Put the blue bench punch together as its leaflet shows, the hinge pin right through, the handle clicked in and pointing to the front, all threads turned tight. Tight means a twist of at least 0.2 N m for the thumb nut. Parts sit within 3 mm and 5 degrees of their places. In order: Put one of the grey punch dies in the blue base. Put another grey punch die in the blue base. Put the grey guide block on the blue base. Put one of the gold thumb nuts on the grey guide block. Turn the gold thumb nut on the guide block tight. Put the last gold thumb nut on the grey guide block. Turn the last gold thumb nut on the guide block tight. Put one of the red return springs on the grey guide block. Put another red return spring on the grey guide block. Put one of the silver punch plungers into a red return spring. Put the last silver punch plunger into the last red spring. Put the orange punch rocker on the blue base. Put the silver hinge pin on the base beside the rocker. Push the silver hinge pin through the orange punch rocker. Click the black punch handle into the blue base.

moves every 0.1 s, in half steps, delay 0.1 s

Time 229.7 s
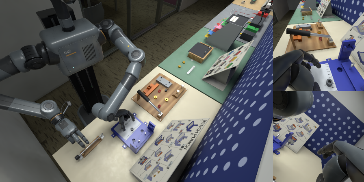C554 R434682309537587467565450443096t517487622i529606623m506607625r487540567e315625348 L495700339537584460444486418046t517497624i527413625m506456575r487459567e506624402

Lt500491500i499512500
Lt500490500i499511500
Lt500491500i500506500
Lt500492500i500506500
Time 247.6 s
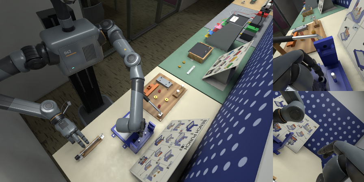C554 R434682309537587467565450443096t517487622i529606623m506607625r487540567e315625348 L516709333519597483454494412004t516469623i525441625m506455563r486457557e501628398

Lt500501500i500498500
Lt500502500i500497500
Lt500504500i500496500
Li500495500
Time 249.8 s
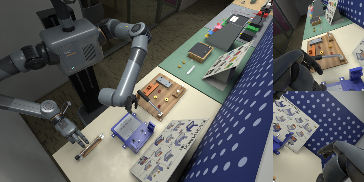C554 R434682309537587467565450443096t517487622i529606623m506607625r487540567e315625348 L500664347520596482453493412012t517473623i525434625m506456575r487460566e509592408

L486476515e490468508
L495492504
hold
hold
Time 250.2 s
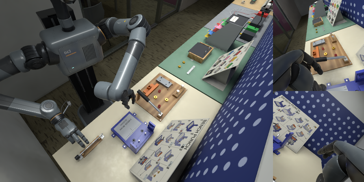C554 R434682309537587467565450443096t517487622i529606623m506607625r487540567e315625348 L497660350519597483453494412012t517473623i525434625m506456575r487460566e507584410

hold
L497502501501500503500
L490508501499502509500
L483516501499504516500
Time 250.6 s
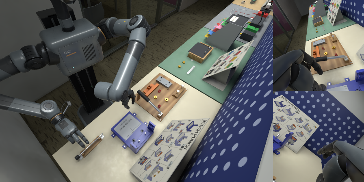C554 R434682309537587467565450443096t517487622i529606623m506607625r487540567e315625348 L497660350518597483453493412012t517473623i525434625m506456575r487460566e507584410

L473522501498504525500e513510509
L460524500496506536500e518512512
L448524499495506544500e525518516
L436524499492506552500e529520521
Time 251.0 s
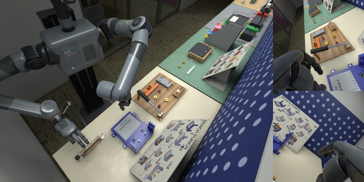C554 R434682309537587467565450443096t517487622i529606623m506607625r487540567e315625348 L489665350496598480453481414012t517473623i525434625m506456575r487460566e510586412

L427518495488506559500e532528524
L421504489482504567500e537530531
L418490482477500571500e537532534
L421472474472496575500e540536541
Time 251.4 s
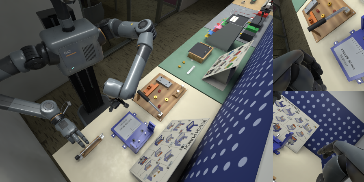C554 R434682309537587467565450443096t517487622i529606623m506607625r487540567e315625348 L471667348454584472465453419012t517473623i525434625m506456575r487460566e516592416

L431452467466490578500e541542546
L449434457459482576500e542544556
L475418447456472574500e538544559
L506406439454462570500e537544567
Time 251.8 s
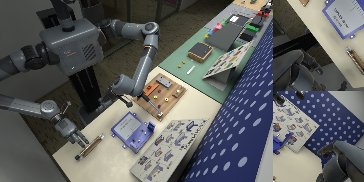C554 R434682309537587467565450443096t517487622i529606623m506607625r487540567e315625348 L456654339423539449507425434012t517473623i525434625m506456575r487460566e524600426

L546404434454452563500e533546570
L588412438457440555500e529548576
L629428446462430547500e524544583
L665456460473422537500e518538586
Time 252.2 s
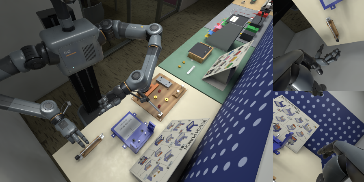C554 R434682309537587467565450443096t517487622i529606623m506607625r487540567e315625348 L470633324444487418559424473012t517473623i525434625m506456575r487460566e531608440

L691488479484416528500e515532591
L701526507498414521500e507534591
L694556532515416517500e501526587
L672572548527424520500
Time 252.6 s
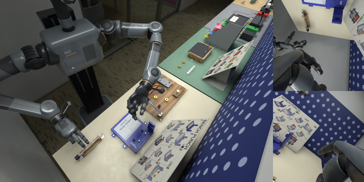C554 R434682309537587467565450443096t517487622i529606623m506607625r487540567e315625348 L507631320496473404574435515012t517473623i525434625m506456575r487460566e534615458

L639574551535434527500e494514549
L612562545537444534500e499506528
L586556544541452536500e499502516
L560558551545458537500e501500510
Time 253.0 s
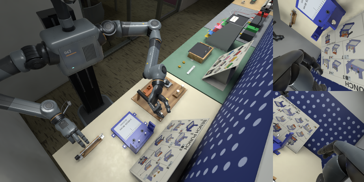C554 R434682309537587467565450443096t517487622i529606623m506607625r487540567e315625348 L542648331549505413573443538012t517473623i525434625m506456575r487460566e533617469

L540556560548466536500e499492509
L518554567550474537500e498488506
L504550577550480540500e497482508
L510544590546480542500
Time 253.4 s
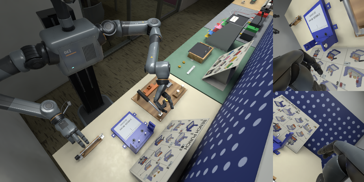C554 R434682309537587467565450443096t517487622i529606623m506607625r487540567e315625348 L549661346559547434579451536012t517473623i525434625m506456575r487460566e533616471

L548536613541468544500
L603528646532448542500e483460556
L632526678523434541500e474452569
L615520690520436539500
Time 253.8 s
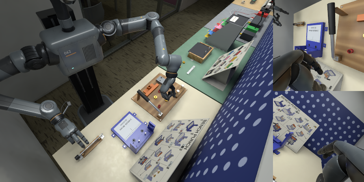C554 R434682309537587467565450442096t517487622i529606623m506607625r487540567e315625348 L563670374553578467580466549012t517473623i525434625m506456575r487460566e530610479

L566516684521452538500
L521508665520468539500
L491500638516478537500
L476490613513486535500
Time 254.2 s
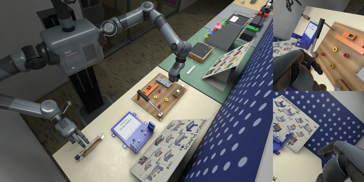C554 R434682309537587467565450443096t517487622i529606623m506607625r487540567e315625348 L574674413535594494568479570012t517473623i525434625m506456575r487460566e523601494

L472482594510492533500
L470476578505494529500
L473474563503496524500
L474474550503498521500
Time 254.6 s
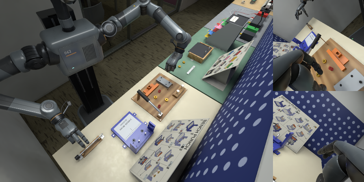C554 R434682309537587467565450443096t517487622i529606623m506607625r487540567e315625348 L568670430516599500567490573012t517473623i525434625m506456575r487460566e516595500

L478476538501498517500e486480507
L481478528500498514500e488480504
L487484520501500510500e492486502
L492488512498500506500
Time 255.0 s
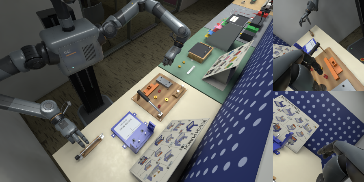C554 R434681309537587467565450443096t517487622i529606623m506607625r487540567e315625348 L563665439503600500567498574012t517473623i525434625m506456575r487460566e512590503

L496494507
hold
hold
L506520494t500503500i500498500
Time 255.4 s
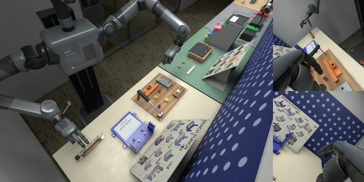C554 R434682309537587467565450443096t517487622i529606623m506607625r487540567e315625348 L561663441500600500567500575012t517473623i525434625m506456575r487460566e511589503

L509544489502500501500t500508500i501492500
L514566485t500513500i501487500
L517580485t500517500i501484500
L515588484t500518500i502483500
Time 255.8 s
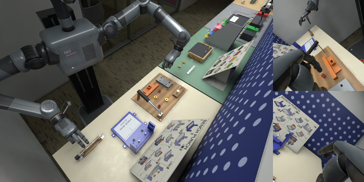C554 R434682309537587467565450443096t517487622i529606623m506607625r487540567e315625348 L564674438500600500567500574027t517483624i526424625m506456575r487460566e515594501

L515586484t500514500i501487500
L513584484
L512582486500502500500
L509566489
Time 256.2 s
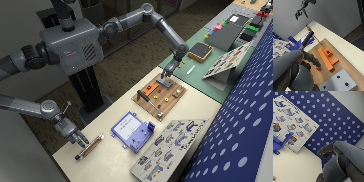C554 R434682309537587467565450443096t517487622i529606623m506607625r487540567e315625348 L567693435499600500567500574050t517499624i528409625m506456575r487460566e522605497

L507548493
L504524498
L500508500
hold
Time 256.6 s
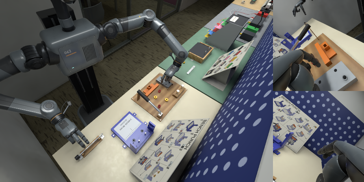C554 R434682309537587467565450443096t517487622i529606623m506607625r487540567e315625348 L568701434499600500567501574051t517500624i528408625m506456575r487460566e525612493

hold
hold
Lt500501500i500497501m500500504
Lt500505500i501494501m500495522
L498498499t500510499i501492500m500473542
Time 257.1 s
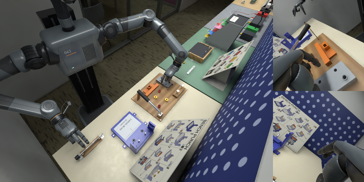C554 R434682309537587467565450443096t517487622i529606623m506607625r487540567e315625348 L568701434499600500567500574052t517500624i528407625m506456576r487460566e525612494

Lt500511498i501492499m500448543
Lt501508498i501492498m500445526
Lm500462507
Lm500482500
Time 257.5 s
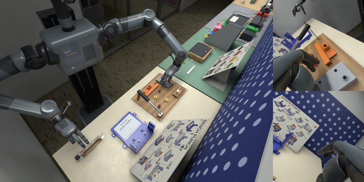C554 R434682309537587467565450443096t517487622i529606623m506607625r487540567e315625348 L568701434499600500567500574096t517511622i529395624m506404625r487460566e525612494

Lt500501500
L500500500
hold
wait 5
L500514500t500489502i500504501m500504499
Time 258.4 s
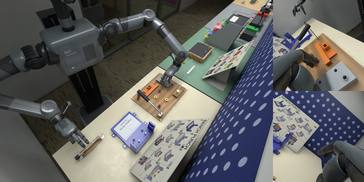C554 R434682309537587467565450443096t517487622i529606623m506607625r487540567e315625348 L568701434499600500567500574096t517513622i529394624m506393625r487460566e525612494

L503528499499498497500t500488502i499509501m500510500
L503534499i499512501m500511500
L503532499i499506499m500504500
L500528500t500495501i500498500m500501500
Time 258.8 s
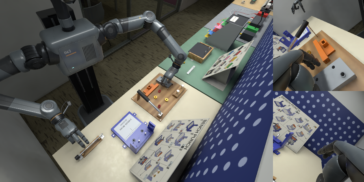C554 R434682309537587467565450443096t517487622i529606623m506607625r487540567e315625348 L568706434500600500567500575083t517502624i528404625m506401625r487460566e525615493

L500524500t500499500i500500499m500502500
Li500502500m500501500
L499504502t500496500i500505500m500503500r500500499
Lt499500500i500501500r500500501
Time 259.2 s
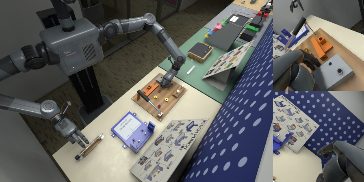C554 R434682309537587467565450443096t517487622i529606623m506607625r487540567e315625348 L568711434500600500567500575078t517500624i528407625m506404625r487460566e526618492

Lt500499500i500501500m500501500r500500501
Lt500499500i500502500m500502500r500500501
Lt500497500i500504500m500505500
Li500504500
Lt500497500i500504500m500505500
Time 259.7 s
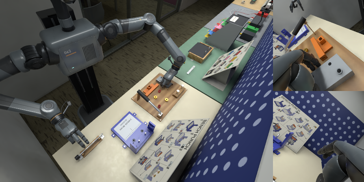C554 R434682309537587467565450443096t517487622i529606623m506607625r487540567e315625348 L568711434500600500567500575074t517497624i528409625m506406625r487460567e526618492

Lt500497500i500504500m500505500
Li500505500m500505500
Lt500497500i500504500m500505500
Lt500497500i500505500m500505500
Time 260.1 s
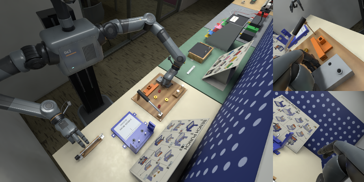C554 R434682309537587467565450443096t517487622i529606623m506607625r487540567e315625348 L568711434500600500567500575063t517494624i527415625m506413625r487460567e526618492

Lt500497500i500505500m500505500
Lt500497500i500499500m500505500
L500500500t500497500i500499500m500499500
Lt500495500i500503500m500503499r500500499
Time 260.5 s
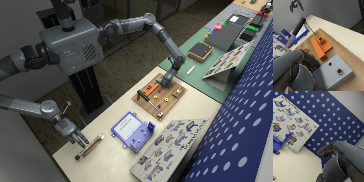C554 R434682309537587467565450443096t517487622i529606623m506607625r487540567e315625348 L568711434500600500567500574057t517491624i527417625m506418625r487460567e526618492

Lt501482498i499510499m500509498r500500497
Lt502471495i499516498m500516496
L500496500t502468494i499517498m500517496r500500497
L500478500t502467493i499519497m500519495r500500497
L499456494500498500500r500500497
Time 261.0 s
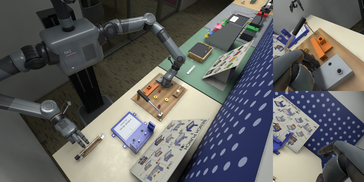C554 R434682309537587467565450443096t517487622i529606623m506607625r487540567e315625348 L568711434500600500567500574053t517488624i527419625m506419624r487460564e526618492

L492432480498492499500r500500497
L479418462498484499500r500500497
L470416447500478500500
L467422433500472500500t504466492i499517497m500517496r500499497
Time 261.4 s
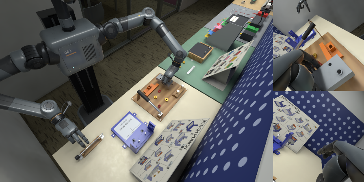C554 R434681309537587467565450443096t517487622i529606623m506607625r487540567e315625348 L566697428501600500560500580053t516489624i527420625m506420624r487460560e524610495

L465428426499470502500
L463434425499470502500
L462436423499468502500r500499499
L461438422500468500500
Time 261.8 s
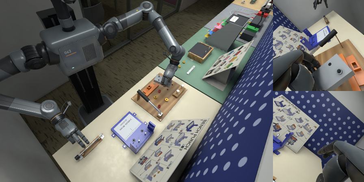C554 R434682309537587467565450443096t517487622i529606623m506607625r487540567e315625348 L558683412500600500541500591053t517489624i527420625m506420624r487459557e521602497

L460440419500466500500
L458446418499466502500
L458448415499466502500
L458452415499464502500
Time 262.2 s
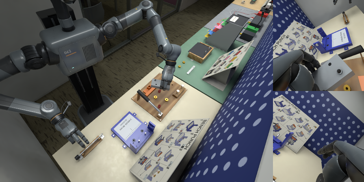C554 R434682309537587467565450443096t517487622i529606623m506607625r487540567e315625348 L551672397500600500520500598053t517489624i527420625m506420624r487458557e521600497

L458454415500462500500
L456458414498464499500
L457464412497464501500e531534446
L457470412499462502500e532536433
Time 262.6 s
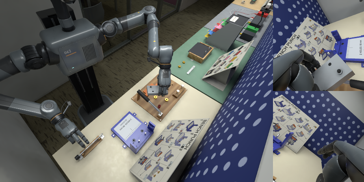C554 R434682309537587467565450443096t517487622i529606623m506607625r487540567e315625348 L541662376500600500491500600053t517489624i527420625m506420624r487458557e525605490

L457474412500462500500e532538415
L457480412500464500500e528540410
Re500500500 L457490412500464500500e521540399
L456500414500464500500e512538391
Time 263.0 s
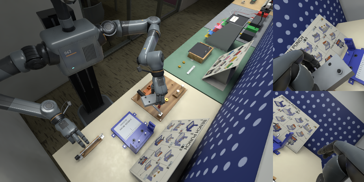C554 R434682309537587467565450443096t517487622i529606623m506607625r487540567e315625348 L532657357500600500464500593053t517489624i527420625m506420624r487458557e532613473

L456510414498464499500e503532387
L456526414500464500500
L459544420500466500500
L463562428500470500500
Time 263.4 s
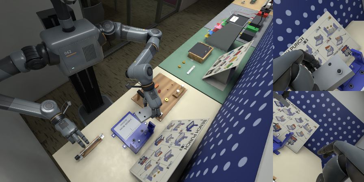C554 R434682309537587467565450443096t517487622i529606623m506607625r487540567e315625348 L523661338500600500441499580053t517489624i527420625m506420624r487458557e533621449

L472580444500476500500
L478590457500480500500
L487598472500486500500e477542466
L491596485498492499500e480542480
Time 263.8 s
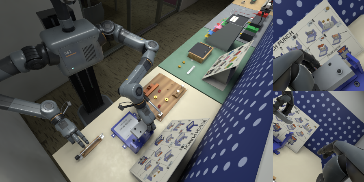C554 R434682309537587467565450442096t517487622i529606623m506607625r487540567e315625348 L517678326500600500428499569053t517489624i527420625m506420624r487458557e528630432

L496584492e485538490
L497564498500498500500e489528495
L502534501
L501510503
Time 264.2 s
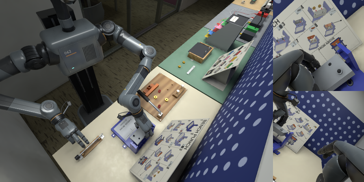C554 R434682309537587467565450442096t517487622i529606623m506607625r487540567e315625348 L516694324500600500426500567053t517489624i527420625m506420624r487458557e524638429

hold
hold
hold
hold
L500504500501500498500
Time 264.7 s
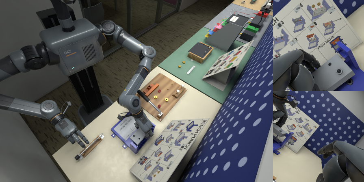C554 R434682309537587467565450443096t517487622i529606623m506607625r487540567e315625348 L516695324500600500426500567053t517489624i527420625m506420624r487458557e524638429

L500512500503500495500
L500516500
L500516500
L500518500
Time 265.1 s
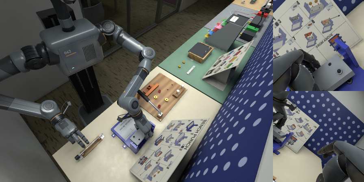C554 R434682309537587467565450442096t517487622i529606623m506607625r487540567e315625348 L516698324502600502426500567053t517489624i527420625m506420624r487458557e523639428

L500516500
L500516500
L499516502
L499518502
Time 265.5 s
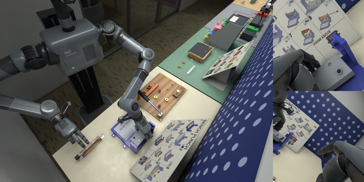C554 R434682309537587467565450443096t517487622i529606623m506607625r487540567e315625348 L517702324502600502426500567053t517489624i527420625m506420624r487458557e522641427

L500516500
L500508500
L499500502
L499498502
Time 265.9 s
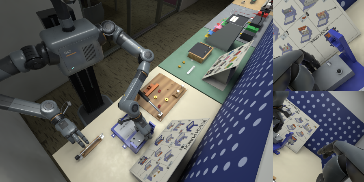C554 R434682309537587467565450443096t517487622i529606623m506607625r487540567e315625348 L516705324502600502426500567053t517489624i527420625m506420624r487458557e521643427

hold
L500500500t502474496i499513499m500513498r500499500
Lt501491500i500504500m500504500
Lt500501500i500499500m500499500r500501500
Lt500501500i500499500m500499500r500501500
Lt500501500i500498500m500498500
Lt500501500i500498500m500498500
Lt500505500i501495500m500494500r500500502
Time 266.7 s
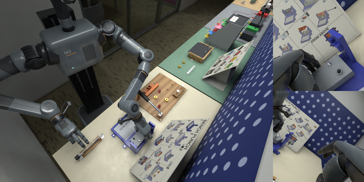C554 R434682309537587467565450443096t517487622i529606623m506607625r487540567e315625348 L516705324502600502426501567058t517492624i527418625m506418625r487458557e521643427

Lt500507500i501491500m500491500r500501505
Lt500505500i501494500m500494500r500502506
Lt500502500r500501506
L500496500r500500505
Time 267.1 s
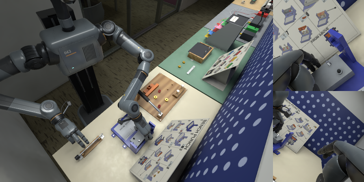C554 R434682309537587467565450443096t517487622i529606623m506607625r487540567e315625348 L516705324502600502426500567072t517498624i528410625m506410625r487460562e521643427

L500476500t500499500
L500452500r500500502e512474500
L500428500e514462500
L499414502
